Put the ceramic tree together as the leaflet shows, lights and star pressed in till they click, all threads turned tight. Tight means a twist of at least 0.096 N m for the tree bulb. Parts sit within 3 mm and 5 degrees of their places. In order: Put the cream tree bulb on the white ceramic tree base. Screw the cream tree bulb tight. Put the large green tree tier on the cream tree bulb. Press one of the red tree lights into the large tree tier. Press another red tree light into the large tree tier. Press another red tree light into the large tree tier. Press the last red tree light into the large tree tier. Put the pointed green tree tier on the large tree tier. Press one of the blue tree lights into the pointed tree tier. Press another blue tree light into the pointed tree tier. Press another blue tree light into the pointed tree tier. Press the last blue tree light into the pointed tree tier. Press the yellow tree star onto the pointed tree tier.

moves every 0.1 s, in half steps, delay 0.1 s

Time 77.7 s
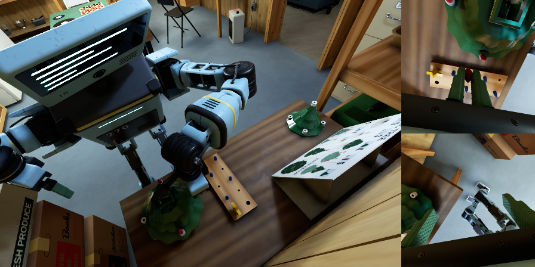C552 R381616295500600500403500524110e308583283 L477640300500600500453500588012e520592367

L405460469e438472446
L403466467e432478445
L401478467e428484447
L399494467e425490450
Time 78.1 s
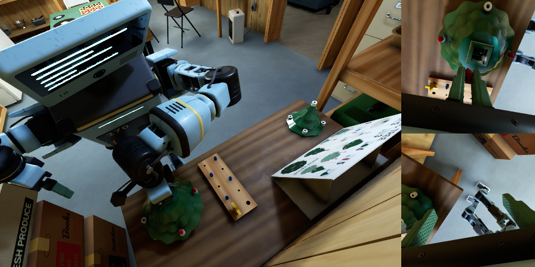C552 R381616295500600500403500524110e308583283 L456632293500600500453500588012e506586355

L403510469e427498455
L415542471500502500500e436518458
L432570477e453534466
L455586484e472542475
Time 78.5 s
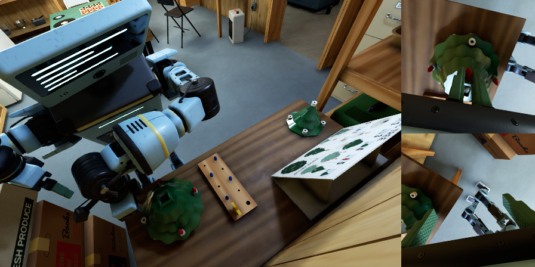C552 R381616295500600500403500524110e308584283 L436637287501600501453500588012e490586344

L475588491e490544485
L490572497e501540492
L496548499e501526496
L500526500e504510501
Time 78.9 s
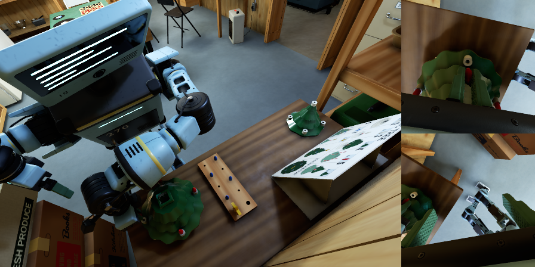C552 R381616295500600500403500524110e308583283 L431654286500600500453500589012e486596340

hold
hold
hold
L497508496
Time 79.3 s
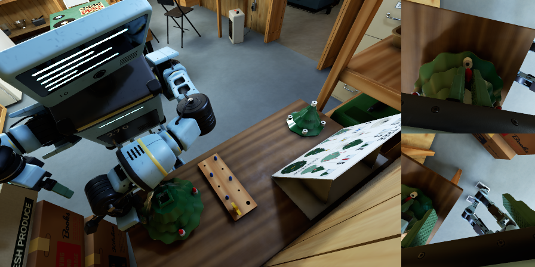C552 R381616295500600500403500524110e308584283 L431656286500600500454500589012e486597340

L495516495
L495520497502500498500
L500520498501500496500
L502522502501500496500
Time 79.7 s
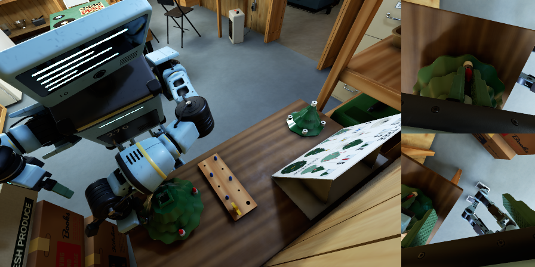C552 R381616295500600500403500524110e308584283 L430660285501600501453500589012e485599339

L504520501
L504520501
L504518501
hold
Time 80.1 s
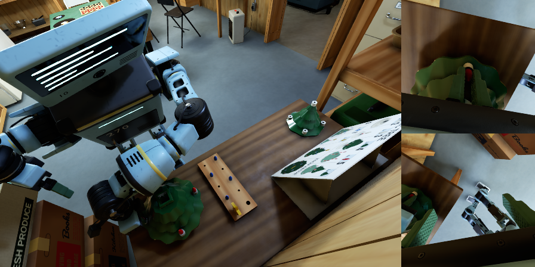C552 R381616295500600500403500524110e308584283 L430662285502600501454500589012e484600339

L504512501
hold
hold
L502504500
L500498500502500498510
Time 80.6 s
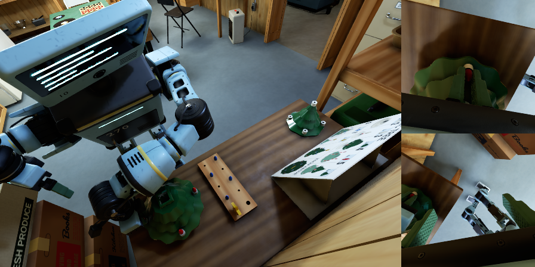C552 R381616295500600500403500524110e308584283 L430663285502600501454500589012e484601339

L498498498
hold
hold
L500496502
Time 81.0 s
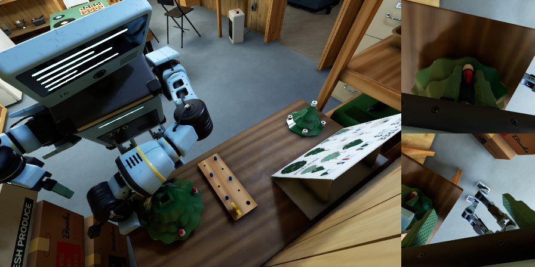C552 R381616295500600500403500524110e308584283 L430663285503600502454500589022e483601338

L500480500
L502462500500500500523
L505440503e503466508
L513424508e510456513
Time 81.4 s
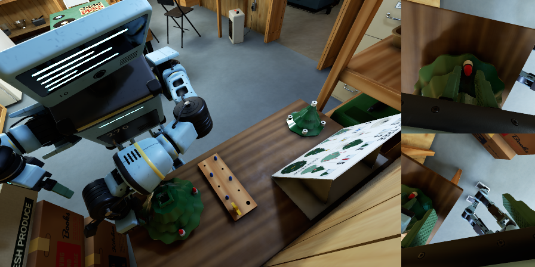C552 R381616295500600500403500524110e308584283 L430657285503600502454500589031e483598339

L533418520500502502500e532454524
L553426535
L573442547500502500500
L584460551
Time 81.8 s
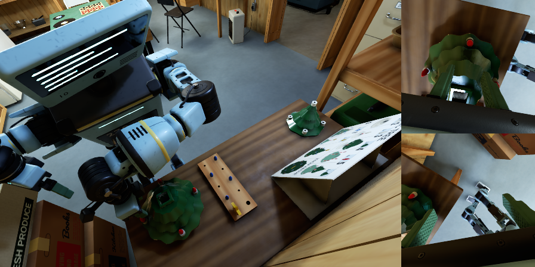C552 R381616295500600500403500524110e308584283 L437642289502600501454500589045e490589344

L588474555e579486558
L588486557e578488566
L590492556500502500500
L593498558
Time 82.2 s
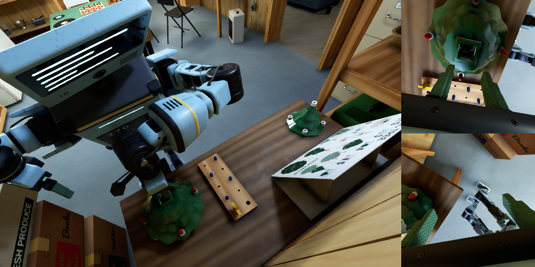C552 R381616295500600500403500524110e308584283 L458635302502600501455500589045e508586357

L593500558
L590500556502500502500e559512577
L588500557e553512582
L590500556500502500500e548514584
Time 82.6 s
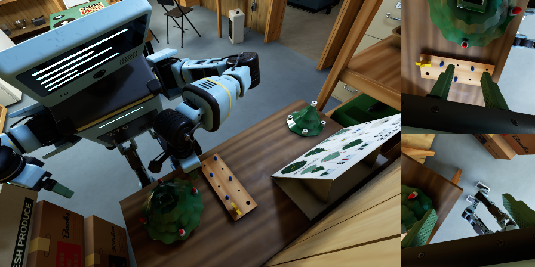C552 R381616295500600500403500524110e308584283 L479634315502600501456500590045e523588374

L590502556e542514587
L590500556e536516588
L590502556e527516583
L590502556
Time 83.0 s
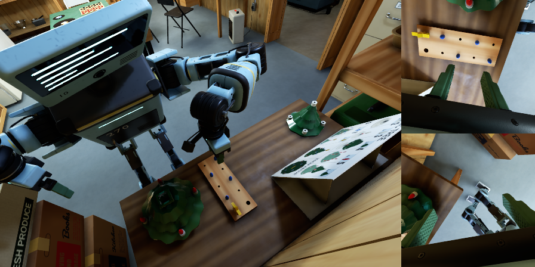C552 R381616295500600500403500524110e308583283 L499634328501600500456500590045e533592393

L590500556500502500500
L590502556
L590502556
L590500556500500500500e502512572
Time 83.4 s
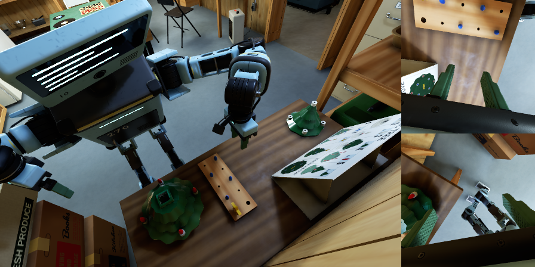C552 R381616295500600500403500524110e308584283 L520635340501600500457500590045e537597411

L590500556500502502500
L588500557
L590502556
R500500500 L590502556
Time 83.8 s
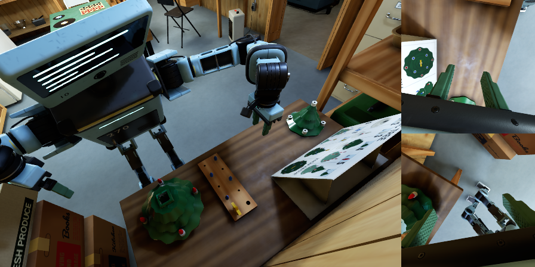C552 R381616295500600500403500524110e308584283 L537635351500600500458500591045e537600426

L590502556
L590504556500502500500e494504531
L590504554
L590502554
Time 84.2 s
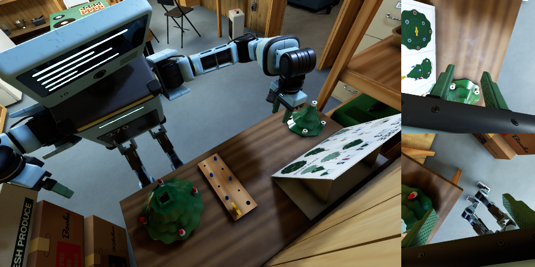C552 R381616295500600500403500524110e308584283 L560635365500600500459500591045e536603435

L590506556
L590506554
L592508554498502498500
L590510554
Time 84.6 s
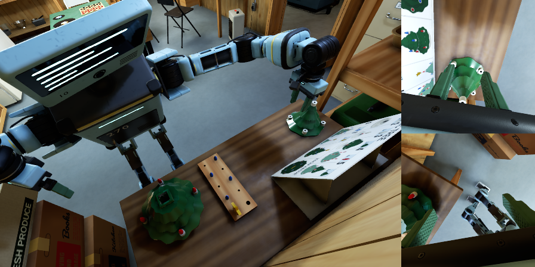C552 R381616295500600500403500524110e308584283 L581637378499600500459499591045e536604437

L588514553e505490477
L579516546
L557518533
L535522517
